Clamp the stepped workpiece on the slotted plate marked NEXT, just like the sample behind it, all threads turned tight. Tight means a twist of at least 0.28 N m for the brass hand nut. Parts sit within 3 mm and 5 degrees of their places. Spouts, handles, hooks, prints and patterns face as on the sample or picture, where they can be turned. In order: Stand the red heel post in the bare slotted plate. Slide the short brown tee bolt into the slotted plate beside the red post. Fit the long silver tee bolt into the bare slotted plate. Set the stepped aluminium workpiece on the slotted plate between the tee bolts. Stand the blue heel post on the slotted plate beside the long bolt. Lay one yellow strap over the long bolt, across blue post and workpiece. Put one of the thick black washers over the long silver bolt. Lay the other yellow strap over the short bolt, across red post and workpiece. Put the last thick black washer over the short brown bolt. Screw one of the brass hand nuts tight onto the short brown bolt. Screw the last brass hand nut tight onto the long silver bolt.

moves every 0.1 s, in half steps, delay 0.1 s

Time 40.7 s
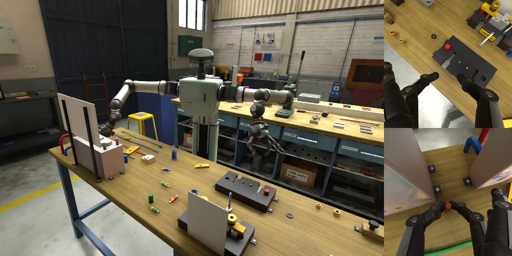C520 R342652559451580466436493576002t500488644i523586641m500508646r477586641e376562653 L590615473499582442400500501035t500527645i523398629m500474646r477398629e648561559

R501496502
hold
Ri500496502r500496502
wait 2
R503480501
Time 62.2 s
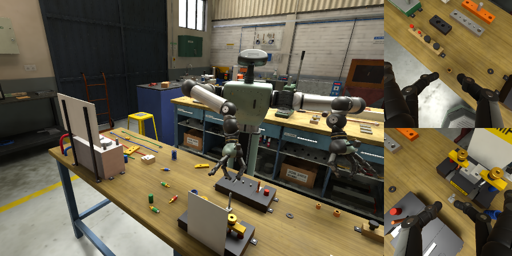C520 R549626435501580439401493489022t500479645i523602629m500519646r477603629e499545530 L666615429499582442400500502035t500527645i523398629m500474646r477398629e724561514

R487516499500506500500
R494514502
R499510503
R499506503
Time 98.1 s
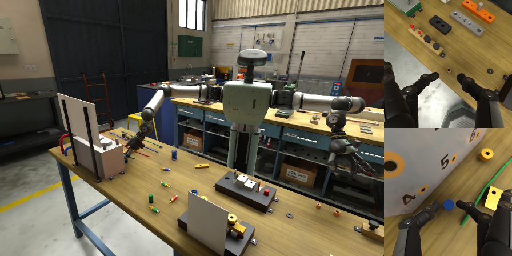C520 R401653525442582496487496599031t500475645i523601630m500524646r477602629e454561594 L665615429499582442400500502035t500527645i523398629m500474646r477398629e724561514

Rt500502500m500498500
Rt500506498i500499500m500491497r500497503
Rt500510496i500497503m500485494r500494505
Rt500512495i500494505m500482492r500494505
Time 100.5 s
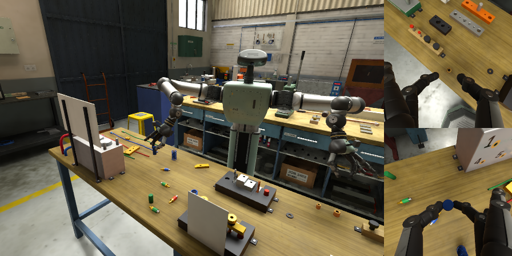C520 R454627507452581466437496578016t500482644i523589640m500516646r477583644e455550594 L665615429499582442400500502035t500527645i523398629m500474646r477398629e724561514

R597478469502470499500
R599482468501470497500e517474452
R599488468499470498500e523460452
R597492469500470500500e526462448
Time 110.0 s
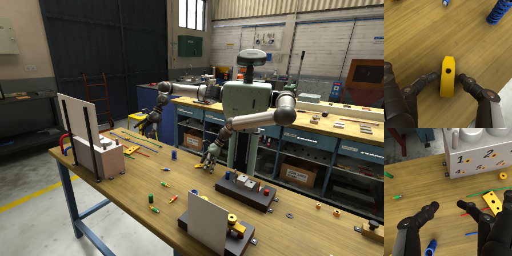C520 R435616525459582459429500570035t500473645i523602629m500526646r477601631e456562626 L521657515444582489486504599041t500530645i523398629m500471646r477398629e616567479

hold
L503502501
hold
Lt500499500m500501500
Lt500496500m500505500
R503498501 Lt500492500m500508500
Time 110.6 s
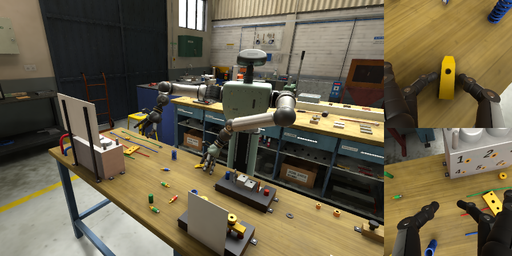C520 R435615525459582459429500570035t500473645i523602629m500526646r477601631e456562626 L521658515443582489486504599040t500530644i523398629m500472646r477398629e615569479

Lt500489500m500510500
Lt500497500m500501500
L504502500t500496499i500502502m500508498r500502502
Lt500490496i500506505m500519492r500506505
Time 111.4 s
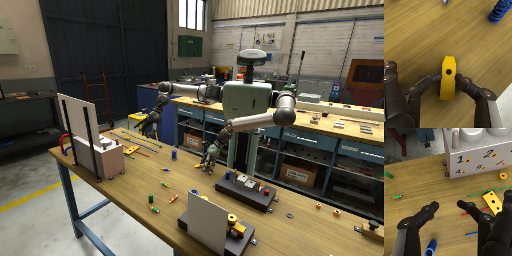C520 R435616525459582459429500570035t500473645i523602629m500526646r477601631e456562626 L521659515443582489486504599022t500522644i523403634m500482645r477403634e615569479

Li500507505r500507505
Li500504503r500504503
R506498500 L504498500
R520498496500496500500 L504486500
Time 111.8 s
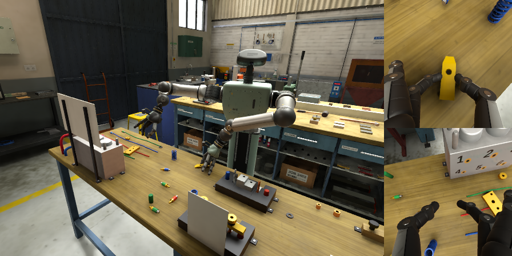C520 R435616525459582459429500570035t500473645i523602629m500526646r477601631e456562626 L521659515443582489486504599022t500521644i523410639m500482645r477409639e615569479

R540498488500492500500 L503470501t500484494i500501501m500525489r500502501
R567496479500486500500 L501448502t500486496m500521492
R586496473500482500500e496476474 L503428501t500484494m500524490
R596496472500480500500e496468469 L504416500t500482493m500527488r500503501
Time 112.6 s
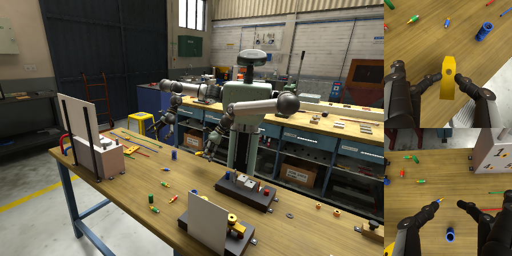C520 R462615516468582452416500555035t500473645i523602629m500526646r477601631e455554617 L521634515443582489486504599022t500521644i523411640m500482646r477415642e617552479

L501460502
R503498501 L503480501
hold
hold
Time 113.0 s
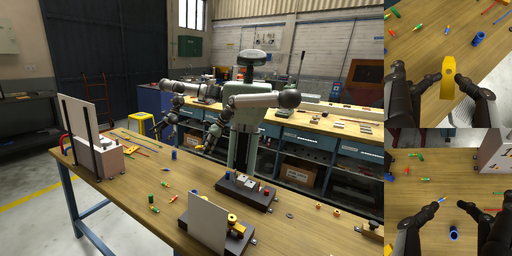C520 R465616515470582451415500553035t500473645i523602629m500526646r477601631e455553615 L521626515444582489486504599022t500521644i523411640m500482646r477419644e618547480

hold
hold
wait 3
B500498500
B500494500
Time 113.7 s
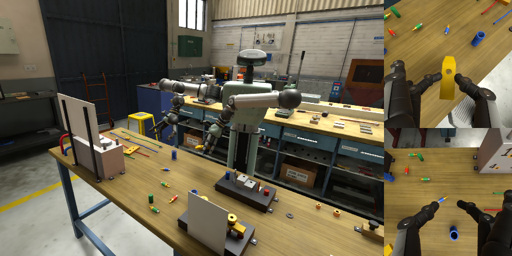C520 R465616515470582451415500553035t500473645i523602629m500526646r477601631e455554615 L521626515444582489486504599022t500521644i523411640m500482646r477419644e618547480

B499487500
B499479500
B499472500
B499466500
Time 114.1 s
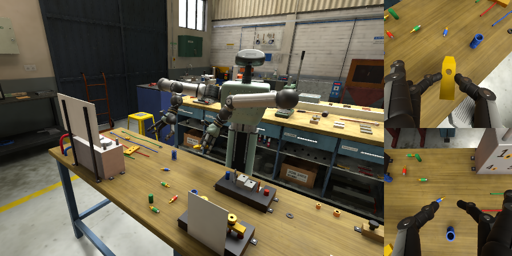C520 R461615517469582451415500553035t500473645i523602629m500526646r477601631e450554618 L517626517443582489486504599022t500521644i523411640m500482646r477419644e613547482

B498460500
B498455500
B498451500
B498446500
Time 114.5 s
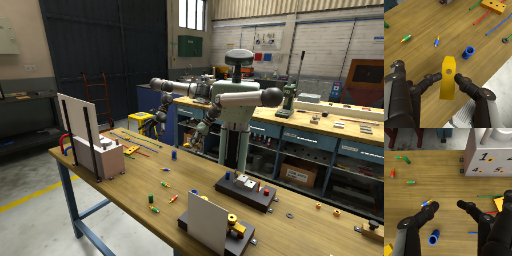C520 R444616525470582451415500553035t500473645i523602629m500526646r477601631e434554625 L501626525444582489486504599022t500521644i523411640m500482646r477419644e598547489

B498442500
L501498502 B498440500
B497438500
B497436500
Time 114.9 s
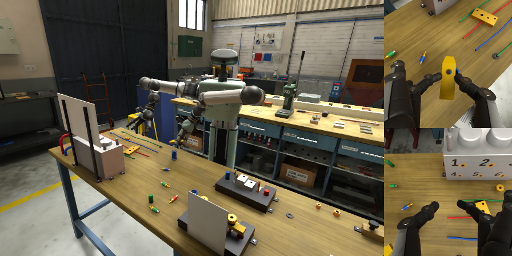C520 R421616535470582451415500553035t500473645i523602629m500526646r477601631e412554635 L478626535444582489486504599022t500521644i523411640m500482646r477419644e575547499

B497436500
B498436499
B498438499
B498440500
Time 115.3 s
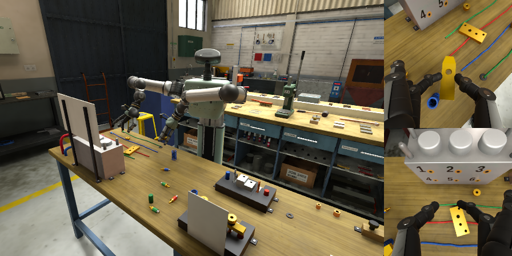C520 R396616547470582451415500553035t500473645i523602629m500526646r477601631e386554647 L452626547444582489486504599022t500521644i523411640m500482646r477419644e549547511

B497443500
B497446500
B498450500
B499455500
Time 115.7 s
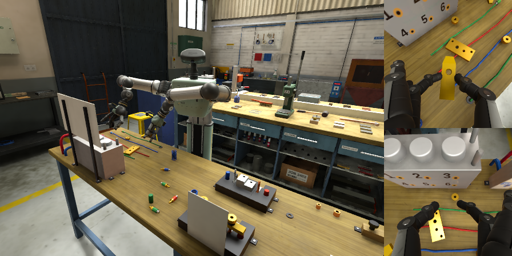C520 R372616558470582451415500553035t500473645i523602629m500526646r477601631e362553658 L428626558444582489486504599022t500521644i523411640m500482646r477419644e526547522

B499460500
B498466500
B498472500
B499478500
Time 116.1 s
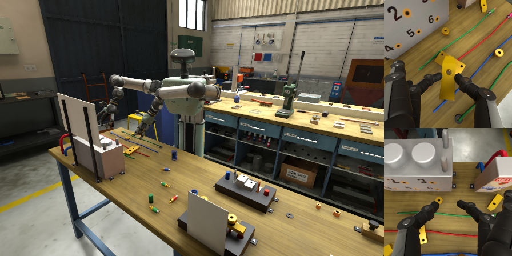C520 R355616565470582451415500553035t500473645i523602629m500526646r477601631e346553665 L411626565444582489486504599022t500521644i523411640m500482646r477419644e509547530

B500485500
B500493500
hold
hold
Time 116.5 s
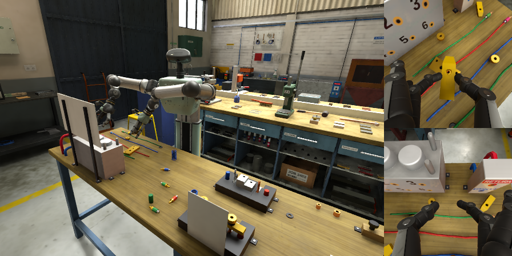C520 R349616569470582451415500553035t500473645i523602629m500526646r477601631e339553668 L405626568444582489487504599022t500521644i523411640m500482646r477419644e503547533

R505496502
hold
hold
hold
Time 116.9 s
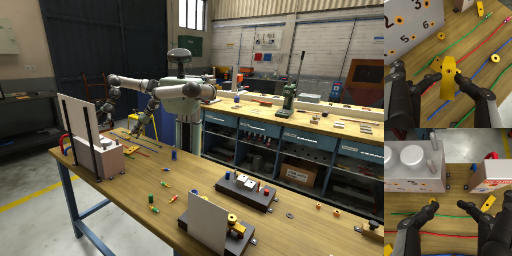C520 R350615568470582451415500553035t500473645i523602629m500526646r477601631e340553668 L406626568444582489486504599022t500521644i523411640m500482646r477419644e503547533

hold
hold
L519496492500494500500
L534496482500486500500
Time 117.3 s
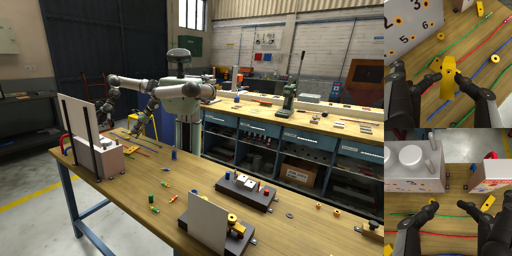C520 R349616568470582451415500553035t500473645i523602629m500526646r477601631e339553668 L405626568444582489487504599022t500521644i523411640m500482646r477419644e503547533

L554496469500476500500
L571496456500470500500
L581494450500466500500
L585494448500462500500
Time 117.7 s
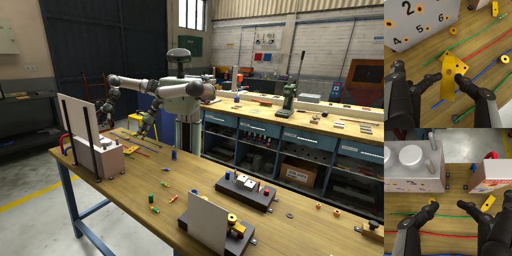C520 R349616568470582451415500553035t500473645i523602629m500526646r477601631e339553668 L416626561446582480470504595022t500521644i523411640m500482646r477419644e509545531

L585496448500462500500
L583496449498462501500
L583494449499462498500e537460506
L585494448499462498500e538446513
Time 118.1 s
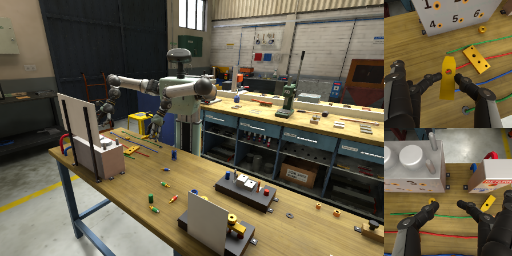C520 R349616568470582451415500553035t500473645i523602629m500526646r477601631e339554668 L434625549453582466445503583022t500521644i523411640m500482646r477419644e520542529

L583494449500464500500e541448516
L585496448500464500500e543456515
L584494446500462500500e541470511
R503498501 L582496447500462500500e536466515
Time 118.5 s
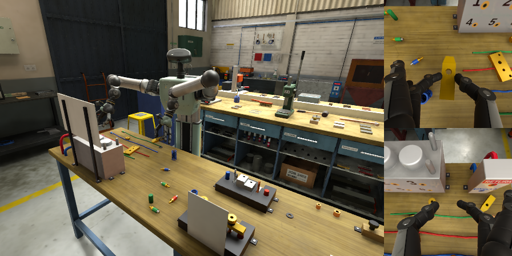C520 R349616569470582451415500553035t500473645i523602629m500526646r477601631e339554668 L453625537465582454424503564022t500521644i523411640m500482646r477419644e530531532

L582496447499462498500e538470515
L585494448499462498500e544490508
L583496449500464500500e550498506
L582494447500464500500
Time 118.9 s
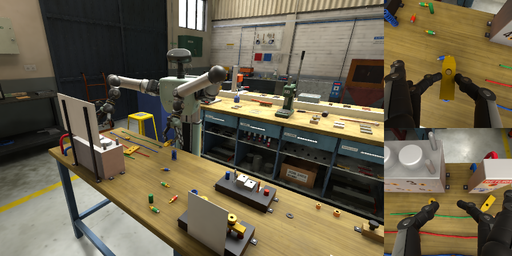C520 R349616569470582451415500553035t500473645i523602629m500526646r477601631e339554668 L471624524480582446408503539022t500521644i523411640m500482646r477419644e539526534

L584494446500462500500
L582496447500462500500e538488515
L582496447499462498500e530484516
L580494448497464499500e537498511
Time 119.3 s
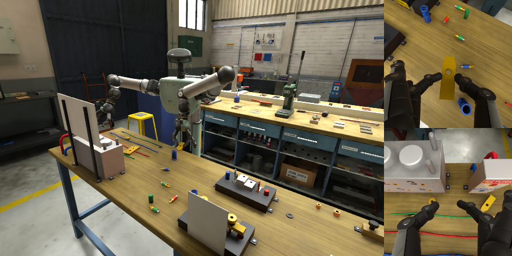C520 R350616568470582451415500553035t500473645i523602629m500526646r477601631e339554668 L489624512495582443401503512022t500521644i523411640m500482646r477419644e551525537

L582496447500464500500e542508509
L584496446500462500500
L582494447500462500500
L582494447499464498500
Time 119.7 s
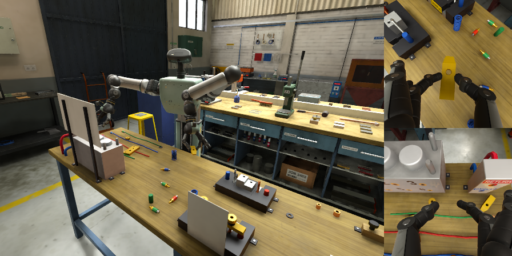C520 R349615568470582451415500553035t500473645i523602629m500526646r477601631e339554668 L507624499512582444401503484022t500521644i523411640m500482646r477419644e560526539

L582494447497464499500
L580496448498464501500e519510503
L580496448500462500500
L581494445499462498500
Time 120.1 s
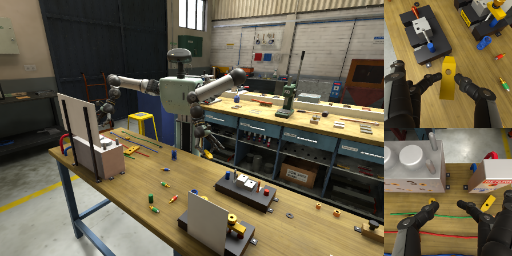C520 R350615568470582451415500553035t500473645i523602629m500526646r477601631e339554668 L526623487527582450410503457022t500521644i523411640m500482646r477419644e567529540

L581494445499462498500
L581494445498464501500
L575494452498468501500
L567496458497470499500e485508491
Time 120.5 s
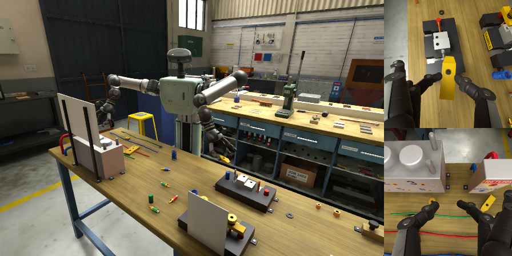C520 R350616568470582451415500553035t500473645i523602629m500526646r477601631e339554668 L543623475540582460426503433022t500521644i523411640m500482646r477419644e569532539

L546500470499478498500
L528504480500486500500
L516508491e498518490
L506510500497498499500
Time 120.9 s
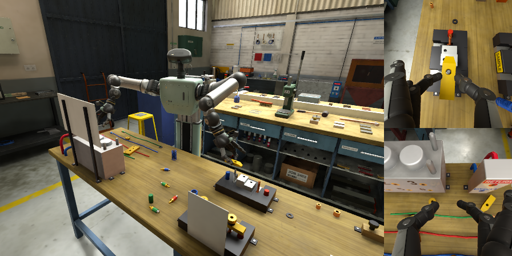C520 R350615568470582451415500553035t500473645i523602629m500526646r477601631e339554668 L555623467547582467439503421022t500521644i523411640m500482646r477419644e567534538

L503510503
L499504503
L499500503
hold
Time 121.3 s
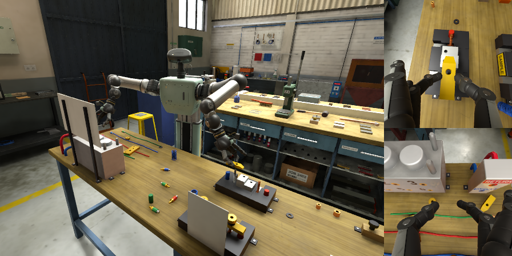C520 R350615568470582451415500553035t500473645i523602629m500526646r477601631e339554669 L556626467547582467440503420022t500521644i523411640m500482646r477419644e568537537

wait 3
L499496503
hold
L499496503
hold
hold
L499508503
L497520503
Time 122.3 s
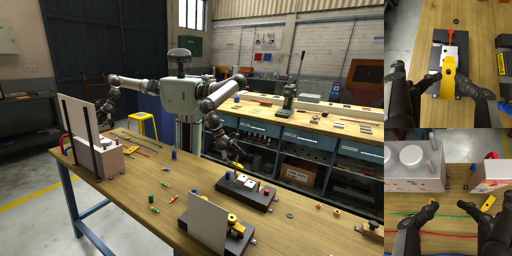C520 R350615568470582451415500553035t500473645i523602629m500526646r477601631e339554668 L555626467547582467440503420022t500521644i523411640m500482646r477419644e568537537

L499520503
L501514502
L501516502
L501520502
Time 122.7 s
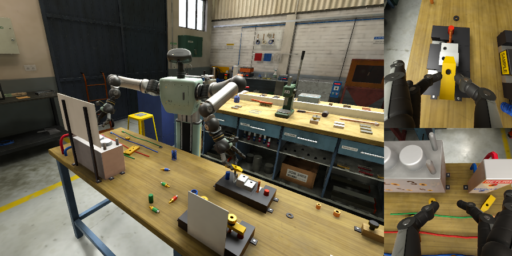C520 R350616568470582451415500553035t500473645i523602629m500526646r477601631e339554668 L555630467547582467440503420022t500521644i523411640m500482646r477419644e567539536

L501522502
L502524504
L502520504
L499514503
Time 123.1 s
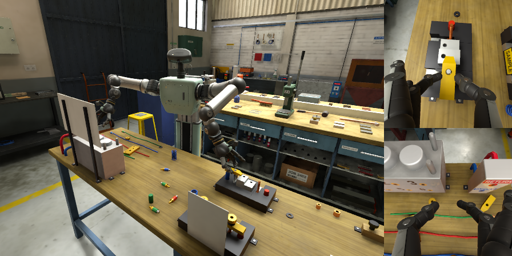C520 R350615568470582451415500553035t500473645i523602629m500526646r477601631e339554669 L555636467547582467440503420022t500521644i523411640m500482646r477419644e566541535

hold
hold
hold
L501498502t500485494m500521491
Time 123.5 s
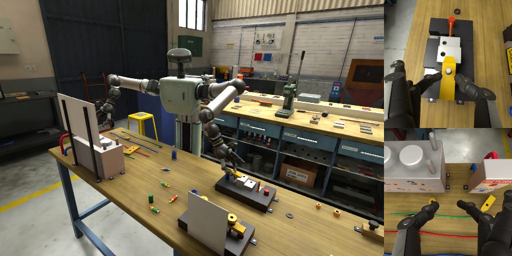C520 R350615568470582451415500553035t500473645i523602629m500526646r477601631e339554669 L555638467547582467440503420022t500521644i523411640m500482646r477419644e566542534

Lt500495499m500508498
Lt500501500m500500501
L502498504m500499500
hold
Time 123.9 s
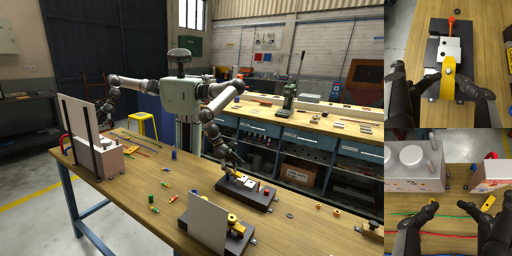C520 R350615568470582451415500553035t500473645i523602629m500526646r477601631e339554669 L555638466547582467440503420024t500522644i523411640m500480646r477419644e566542534

Lt500501500m500500499
Lt500503500m500498500
Lt500507500i500495497m500493500r500493496
Lt500507500i500493495m500492500r500488493
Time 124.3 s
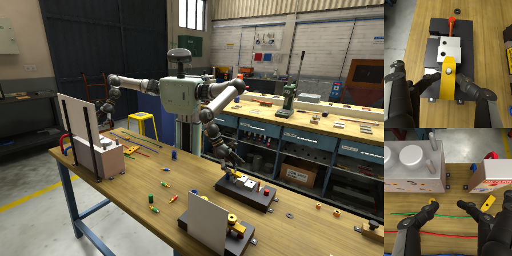C520 R350616568470582451415500553035t500473645i523602629m500526646r477601631e339554668 L555638467547582467440503420028t500524644i523411640m500479646r477419644e566542534

Lt500504500i500491493m500494500r500484489
Lr500486490
Li500493494
L501496502t500503500i500493494m500498500r500494495
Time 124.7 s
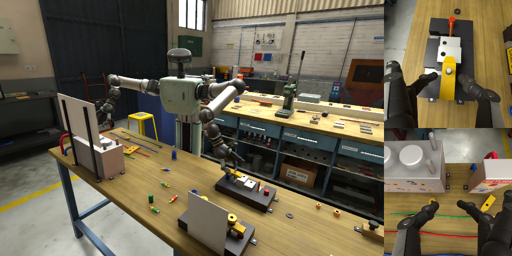C520 R350616568470582451415500553035t500473645i523602629m500526646r477601631e339554668 L555638467547582467440503420040t500530644i523405635m500472646r477404635e566542534

L501488502t500506500i500493494m500494500r500497497
L501478502t500509500i500496496m500491500
L501482502t500511500i500497497m500489500r500497497
Lt500512500m500489500
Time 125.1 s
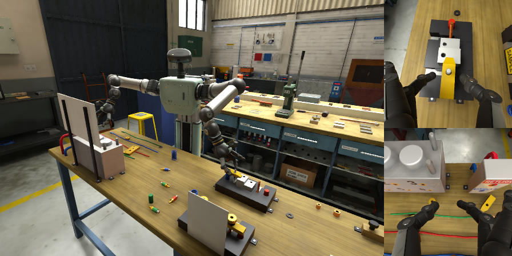C520 R350616568470582451415500553035t500473645i523602629m500526646r477601631e339554668 L555636467547582467440503420050t500534644i523399631m500467646r477400632e566541535

Lt500513500m500488500
Lt500513500m500488500
Lt500513500m500488500
Lt500513500m500489500
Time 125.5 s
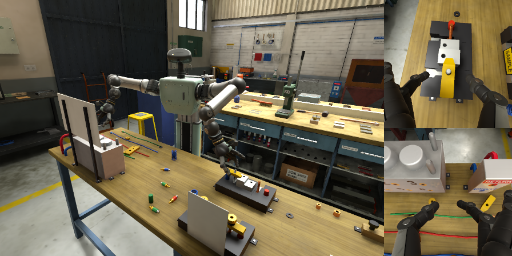C520 R350616568470582451415500553035t500473645i523602629m500526646r477601631e339554668 L555635467547582467440503420077t500548645i523397629m500453647r477400631e566541535

Lt500510500m500491500
Lt500510501m500491501
Lt500509502m500489501
Lt500511501m500488500
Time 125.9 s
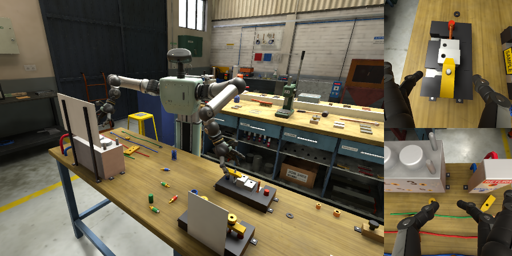C520 R350615568470582451415500553035t500473645i523602629m500526646r477601631e339554668 L555635467547582467440503420103t500560645i523397629m500440647r477400631e566541535

Lt500510500m500490499
Lt500508499
Lt500506499
hold
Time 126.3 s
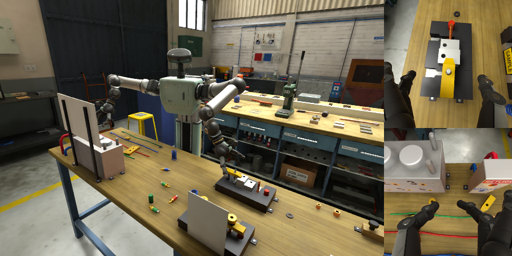C520 R350615568470582451415500553035t500473645i523602629m500526646r477601631e339554668 L555635467547582467440503420126t500572646i523397629m500427647r477399631e566541535

hold
L491496515499500503500t500497500m500503500r500498498
L475490529498502505500t500493500m500507500
L457484548497504508500t500490500m500510500
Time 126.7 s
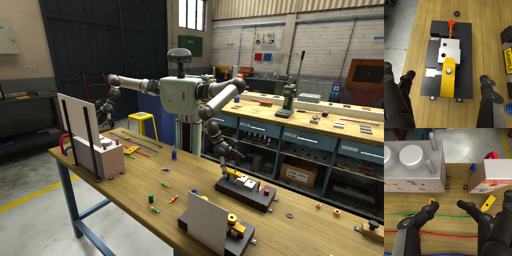C520 R350616568470582451415500553035t500473645i523602629m500526646r477601631e339554668 L554635468547582467440502420126t500575645i523397629m500427646r477399631e567541535

L443480562496506510500t500490499m500510500e509480511
L436478571494506511500t500491499m500510500e507478512
L433478575495506513500t500492500m500510500e505478511
L431478575495506513500t500493500m500511500e493470509
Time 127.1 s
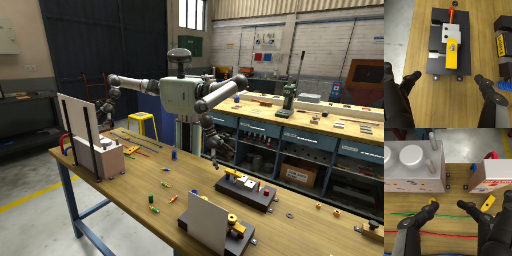C520 R350616568470582451415500553035t500473645i523602629m500526646r477601631e339554668 L542631480539584462437494423106t500563645i523397629m500440647r477400632e570537538

L433476575495506513500t500494500m500511500e480460508
L433478575496506512500t500493500m500511498e474462506
L431482575496506512500t500493499m500512493e464454506
L430486576496508512500t500492500m500512489e455456505
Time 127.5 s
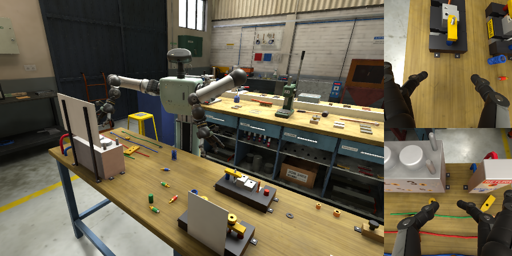C520 R350615568470582451415500553035t500473645i523602629m500526646r477601631e339554668 L527626497529585456434485427085t500556645i523397629m500453646r477400632e567529540

L430488576500508511500t500491499m500511486e452468500
L430494576503506512500t500491496m500510490e448478495
L430498576505506511500t500491493m500503495e439476494
L431504575506506510500t500491490m500503499e426464504
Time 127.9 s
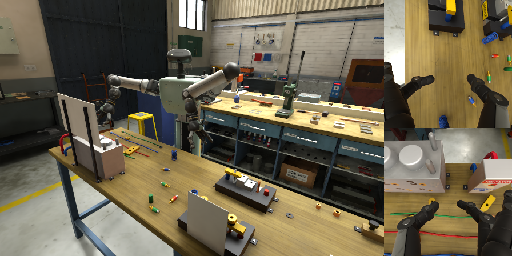C520 R349615568470582451415500553035t500473645i523602629m500526646r477601631e339554668 L511624513519587454432478430060t500546644i523397629m500469632r477400632e556521540

L431508574508506510500t500491487e421468508
L431510574509506507500t500490490e425486502
L431516575512506508500t500494498i500501501m500505499e428498497
L432520573512506508500t500494502i500504504m500515494r500500499
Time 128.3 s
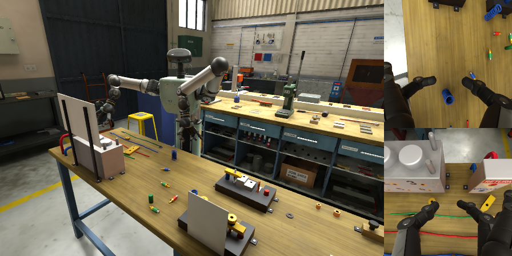C520 R349616569470582451415500553035t500473645i523602629m500526646r477601631e339554668 L495626530512590458430477432045t500534631i523397629m500471631r477400632e539515541

L432524573514508507500t500504501i500499500m500499500r500497497
L434530570517508504500t500501498i500499499
L435532568519506503500t500500498m500492503
L435536569519506505500i500500499m500504499r500497497
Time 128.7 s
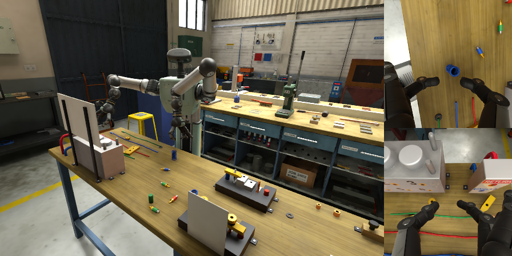C520 R349616568470582451415500553035t500473645i523602629m500526646r477601631e339553668 L479632546506594467427481434039t500532631i523398630m500475630r477402633e523517540

L435538569519506505500t500492498i500502501m500515494r500500499
L437538567520506502500t500500499i500497498m500498500r500496496
L437538569520506502500t500498499m500496501
L438538566519508503500t500502500i500496497m500491503r500496496
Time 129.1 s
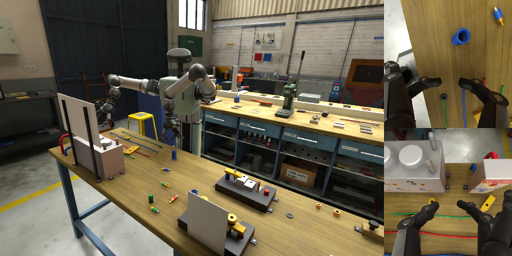C520 R349616568470582451415500553035t500473645i523602629m500526646r477601631e339553668 L464640562503598481425490435029t500528629i523403634m500481627r477403634e508526539

L438538566519508503500t500501500i500496496r500496497
L444536559519506503500i500498498
L453532549517504504500i500498498
L472530531510502503500r500496496
